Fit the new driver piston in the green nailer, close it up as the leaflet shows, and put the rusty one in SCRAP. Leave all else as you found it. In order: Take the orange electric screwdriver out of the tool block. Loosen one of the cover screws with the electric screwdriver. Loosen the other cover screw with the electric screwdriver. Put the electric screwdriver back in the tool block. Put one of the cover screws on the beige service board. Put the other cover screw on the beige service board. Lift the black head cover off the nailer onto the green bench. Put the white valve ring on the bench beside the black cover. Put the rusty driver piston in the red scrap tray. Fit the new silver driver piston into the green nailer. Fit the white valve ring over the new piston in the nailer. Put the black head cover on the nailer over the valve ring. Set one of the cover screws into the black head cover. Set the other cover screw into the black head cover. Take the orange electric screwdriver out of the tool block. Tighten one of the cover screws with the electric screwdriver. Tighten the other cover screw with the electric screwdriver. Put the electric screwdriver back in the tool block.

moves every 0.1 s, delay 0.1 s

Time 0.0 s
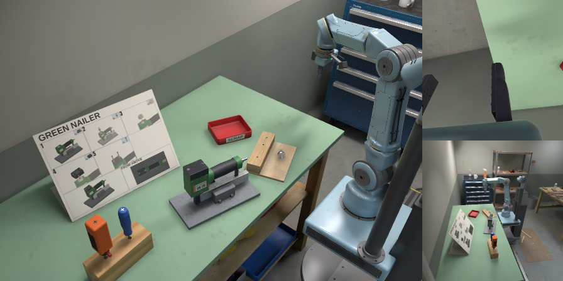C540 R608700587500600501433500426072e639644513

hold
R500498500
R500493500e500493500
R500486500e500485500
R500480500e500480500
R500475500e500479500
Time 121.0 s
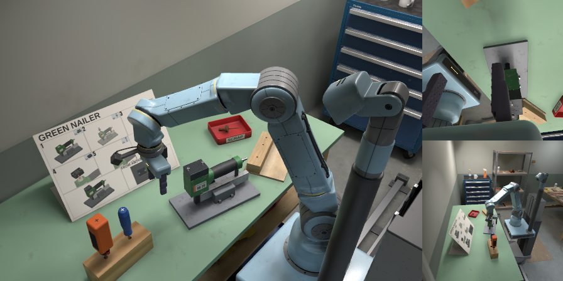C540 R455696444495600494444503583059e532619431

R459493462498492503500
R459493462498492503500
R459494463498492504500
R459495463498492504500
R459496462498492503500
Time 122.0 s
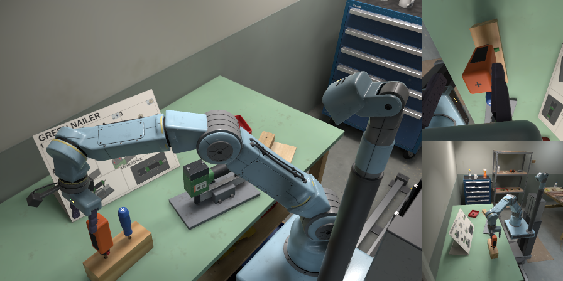C540 R416692409488598486425500566059e503640421

R500499500
hold
hold
hold
R508505508499500501500e509491510
R515511515499499502500
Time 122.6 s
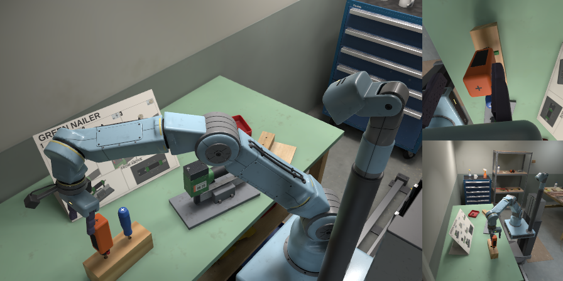C540 R417693409487598485424500565059e504639422

R514519514
R508528506499500501500
R503532502
R503527501
R503518498
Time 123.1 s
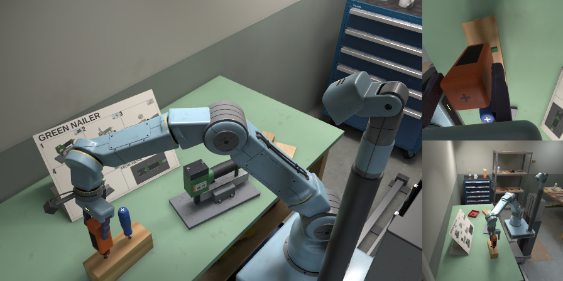C540 R422706413485598484424499565059e507636425

R503509497
R503503498
R501501499
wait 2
R500500500500500500460
R500500500500500500460
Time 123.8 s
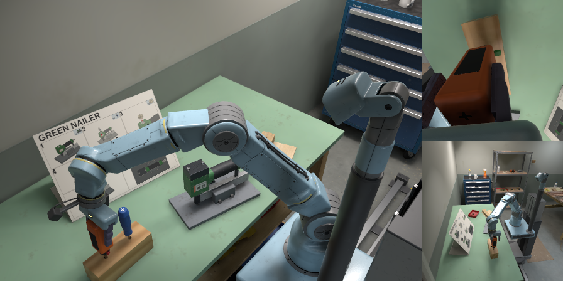C540 R423709413485598484424499565059e507636425

R500500500500500500460
R500500500500500500460
R500500500500500500490
R500500500500500500490
R500491500500500500490
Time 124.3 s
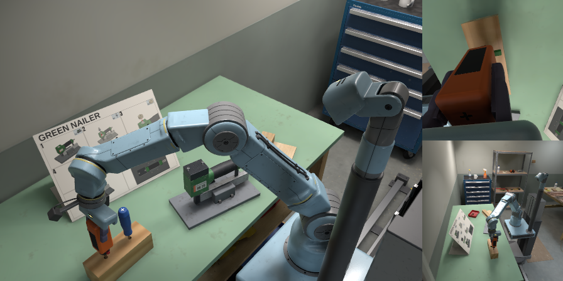C540 R423709413485598484424499565041e507636425

R500476501500501500500
R500460501500502500500
R501451501500502500500
R510450503500503500500
R525457506501503500500
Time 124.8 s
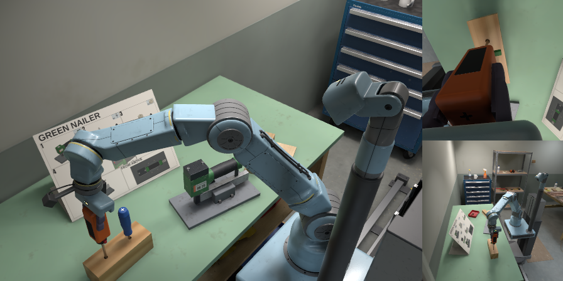C540 R423691413485598485426499567041e512632424

R539469510501503500500
R546480514500503499500
R548490520500504499500
R547500524500505499500
R544509528500505499500
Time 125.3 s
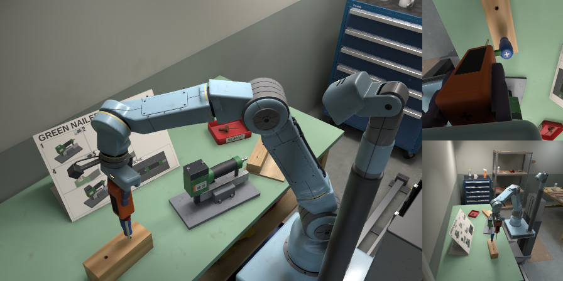C540 R445680420484598486430499572041e535618427

R542515532500505499500
R539518533500505499500
R538518532500506499500
R538518533500506499500
R539518534500505499500
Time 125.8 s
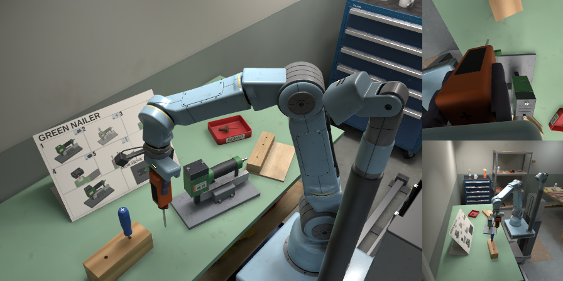C540 R467689437484598488438499579041e552613430

R538518533500505499500
R538518532500506499500
R535517530500505499500
R530514526500504499500
R521509518500503499500
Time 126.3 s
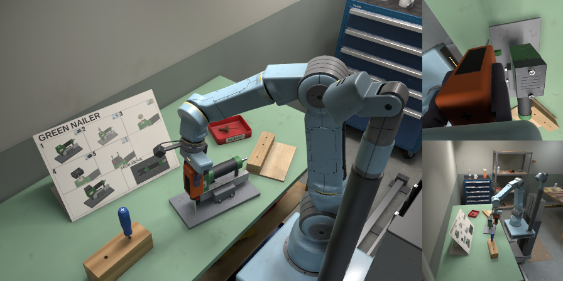C540 R487699454483598490446500584041e561611431

hold
R501500501
hold
hold
R498501505
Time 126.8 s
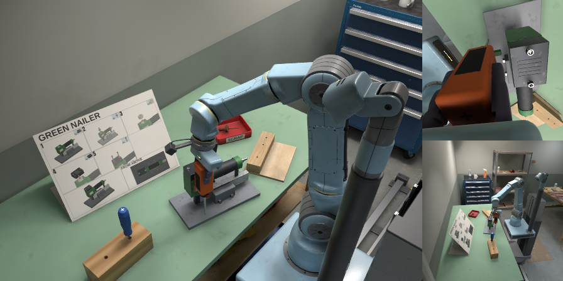C540 R491701457484598490447500585041e562611431

R495502510499500500500
R493502512
R494500511
R496499507
hold
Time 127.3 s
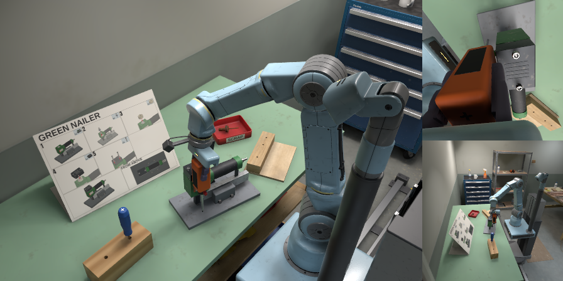C540 R488702462484598489448501585041e558612433

hold
R511490495
R524480491
R535471495
R538465504
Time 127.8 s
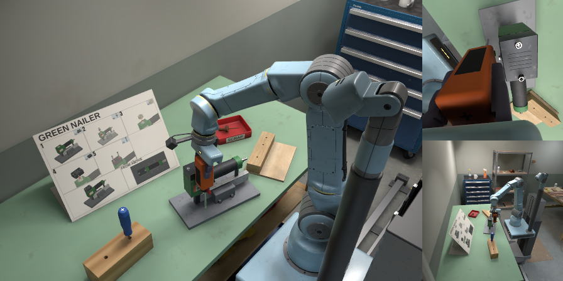C540 R495697460483598490447500585041e569610430

R533457511
R522451514
R504449518
R490449520
R478453522
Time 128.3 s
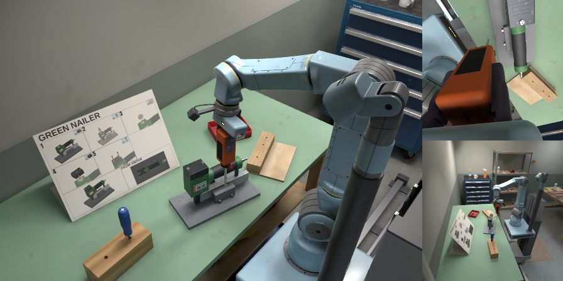C540 R506673466484598489447501585041e579610427

R471460522
R466478518
R467494513
R479501507
hold
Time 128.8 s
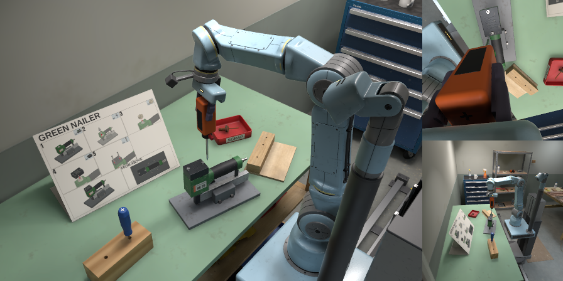C540 R490659476484598489447501585041e563611433

hold
hold
R500504499
R500508499
R500512499
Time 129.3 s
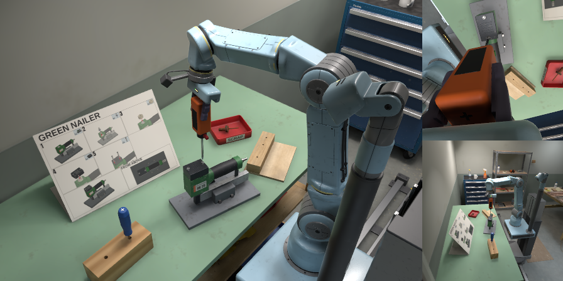C540 R490661476484598489447500585041e563611433

R501513500
R501509500
R500509500
hold
hold
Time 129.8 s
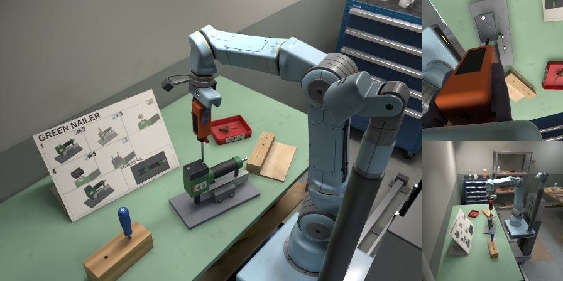C540 R490663476483598490447500585041e563611433

hold
hold
hold
hold
hold
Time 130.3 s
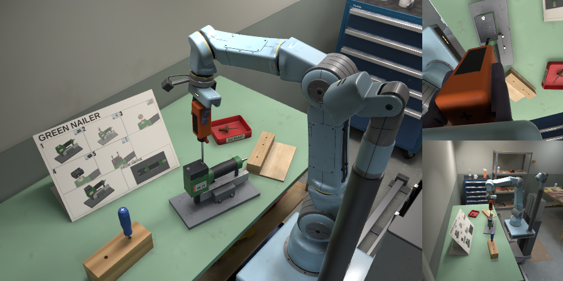C540 R490663476483598490447500585041e563611433

R499509499
hold
hold
hold
R500509500
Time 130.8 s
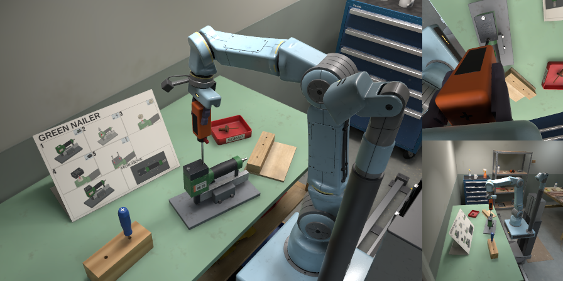C540 R490663476483598490447500585041e563611433

hold
hold
hold
hold
hold
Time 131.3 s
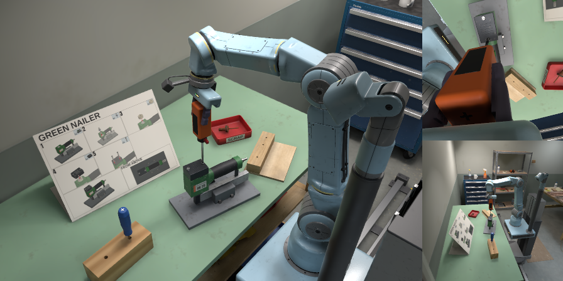C540 R490663476483598490447500585041e563611433

hold
hold
R499508499
hold
R500508499
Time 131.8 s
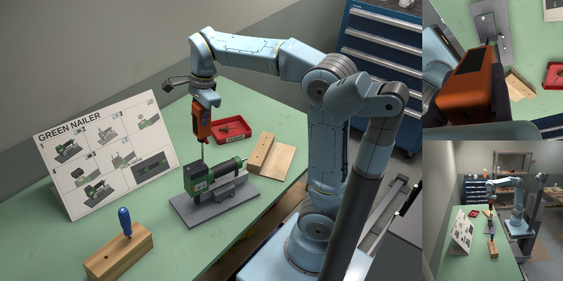C540 R490664476483598490447500585041e563611433

R500508500
hold
hold
hold
hold
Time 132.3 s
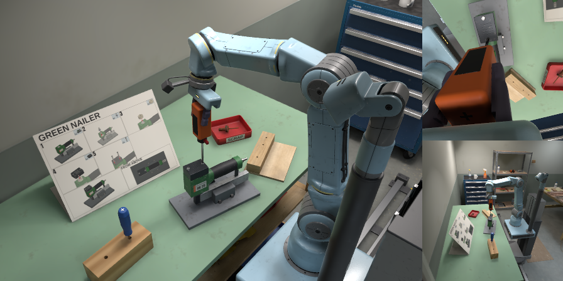C540 R490664476483598490447500585041e563611433

hold
hold
hold
hold
hold
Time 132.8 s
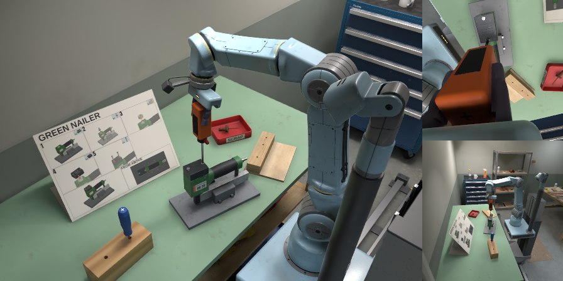C540 R490664476483598489446500584041e563611433

hold
hold
R500495500
R498485498
R489482493500502499500
R479482486
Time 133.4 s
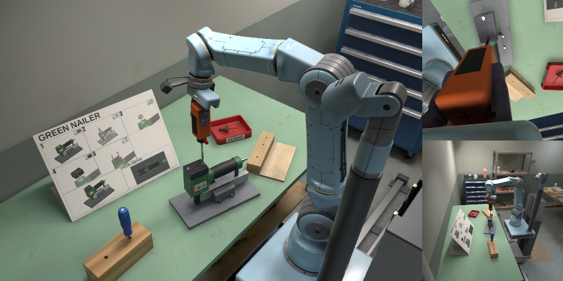C540 R488662475485598490447500585041e562611433

R475489484
R478500488
R488500492
hold
hold
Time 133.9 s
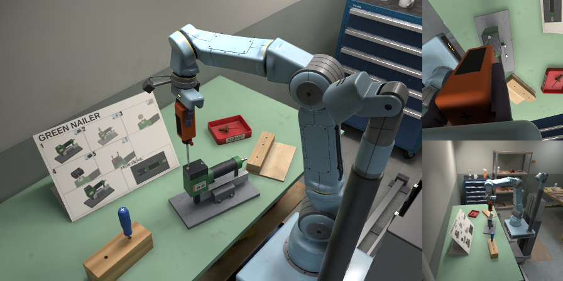C540 R479659469484598490448500585041e557612434

hold
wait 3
R501500501
hold
R500499501
hold
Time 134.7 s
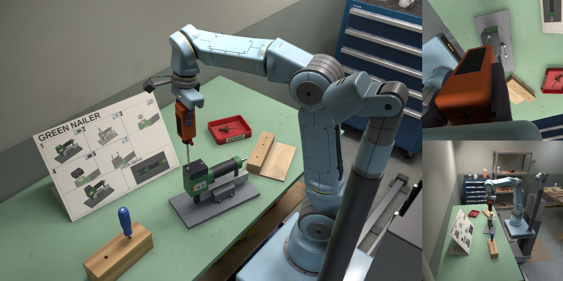C540 R479660470484598490448500585041e557612434

hold
R499503499
R498508499
R498512499
R500513500
R500509500
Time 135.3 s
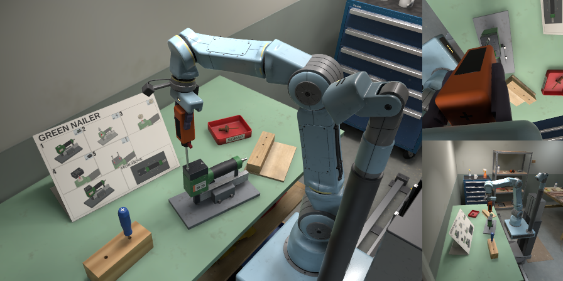C540 R479663470484598490448500585041e557612434

R500509500500500500500
hold
hold
R499509500
hold
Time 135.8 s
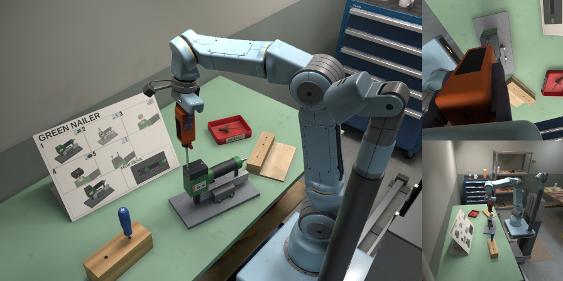C540 R479663470483598490448500585041e557612434

R499509500
hold
hold
R499509500
hold
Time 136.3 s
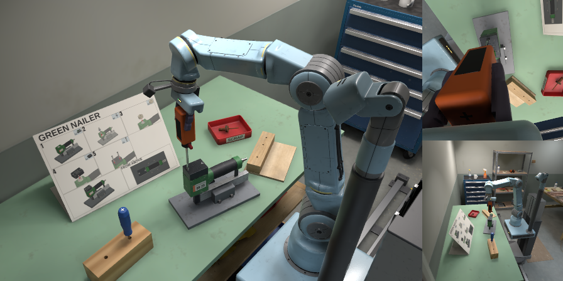C540 R479663470483598490448500585041e557612434

hold
hold
R499509500
hold
hold
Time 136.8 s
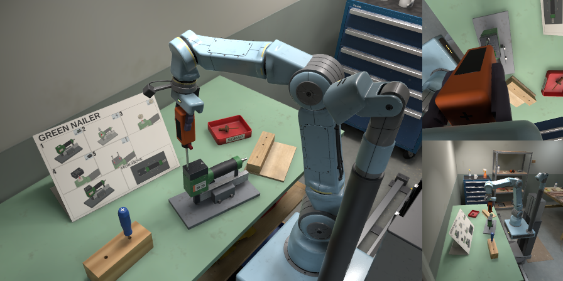C540 R479663470483598490448500585041e557612434

hold
hold
hold
hold
R499508500
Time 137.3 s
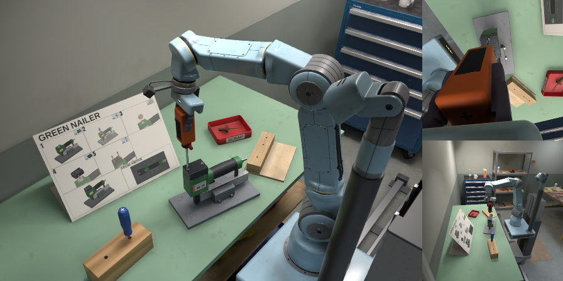C540 R479664470483598490448500585041e557612434

hold
R499508500
hold
hold
R500507500
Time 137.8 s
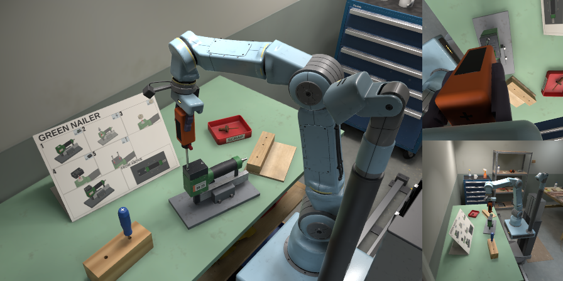C540 R479664470483598490447500585041e557612434

hold
hold
hold
hold
hold
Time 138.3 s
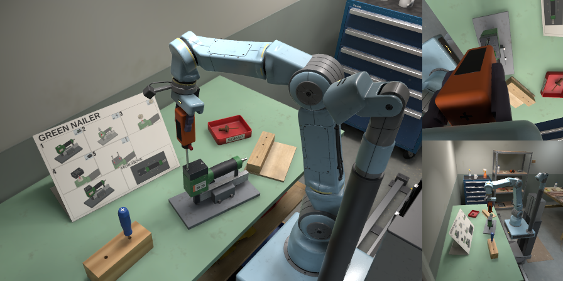C540 R479664470483598489446500584041e557612434

hold
hold
hold
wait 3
R499495500
R498486498
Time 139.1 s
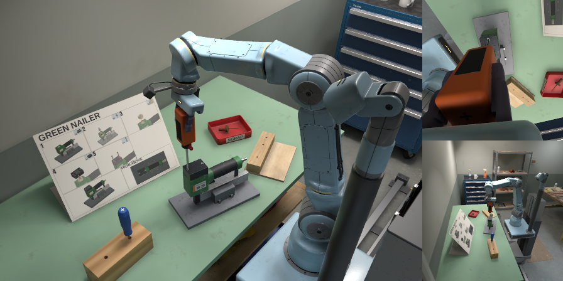C540 R479664470483598489446500584041e557612434

R491489484500500500500
R483494468499498501500
R475503454496496502500
R474516456498495501500
R474517454500494500500
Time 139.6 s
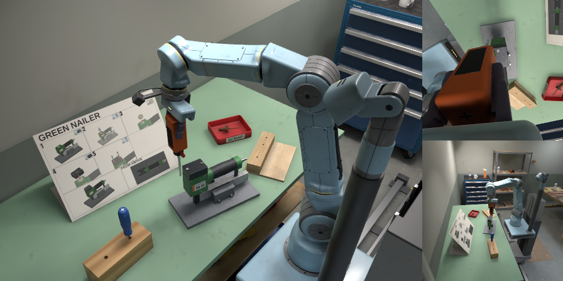C540 R470665456484598489443500582041e553613432

R474516453500494500500
R474516455500495500500
R474516454500495500500
R474516454500494500500
R472517455499494500500
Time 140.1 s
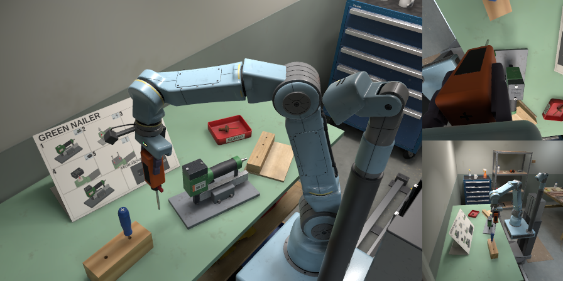C540 R456674432485598488435500576041e541616428

R468516461499494500500
R461516467500494500500
R455516477500494500500
R452515485500495500500
R454513491499495500500
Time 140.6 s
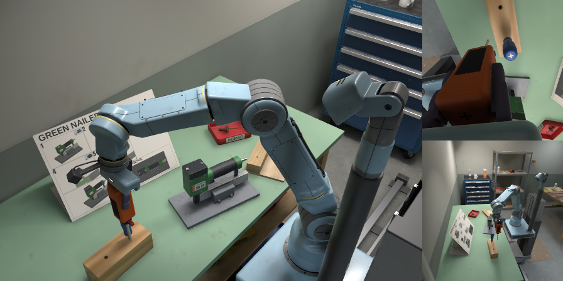C540 R435683414487598486427500569041e519627424

R462511494499496501500
R478510498500498501500
R493510500
R500506501
hold
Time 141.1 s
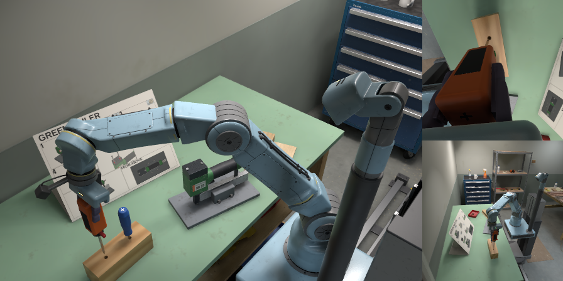C540 R422689412487598485424500565041e509635424

R500499501
hold
R500501501
R500507501
R500514501
R500516501
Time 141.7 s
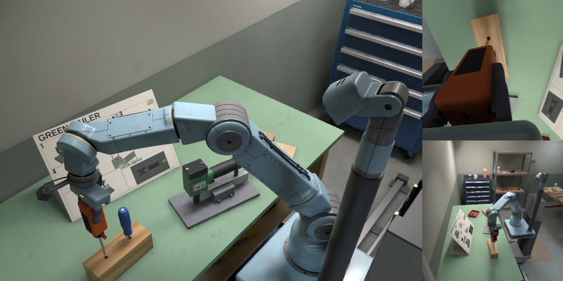C540 R422692412487598485424500565041e509635424

R501514500
R501508500
hold
hold
hold
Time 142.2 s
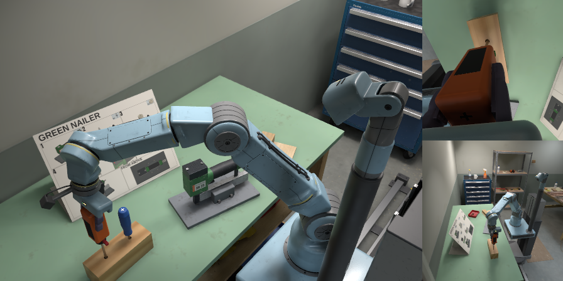C540 R422697412487598485424500565041e508635424

hold
hold
R500498500
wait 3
R500508500
R500517500
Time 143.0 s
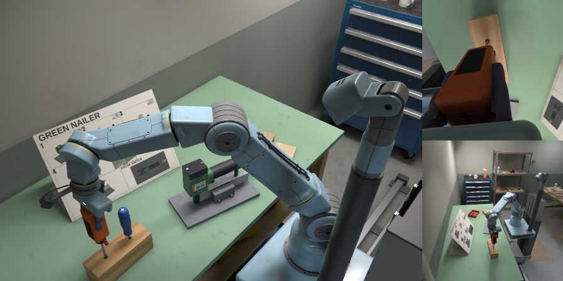C540 R422698412487598485424500565041e508635424

R500523500
R501523500
R501518500
R500510500
R500503500
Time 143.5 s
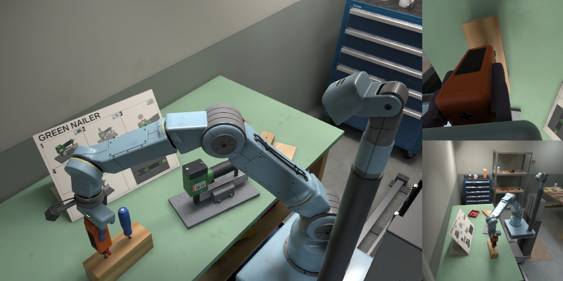C540 R422708412487598485424500565041e506637424

hold
hold
R500500500500500500519
hold
hold
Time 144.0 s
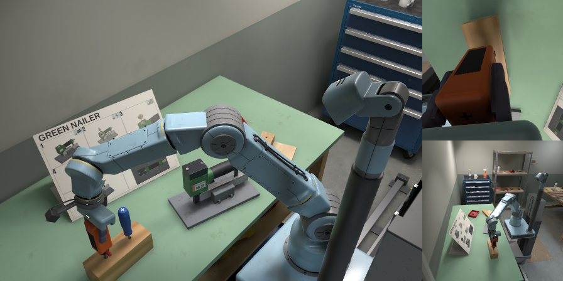C540 R422709412487598485424500565053e506637424

hold
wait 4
R499496502
R497490503
R497475503
R499462500
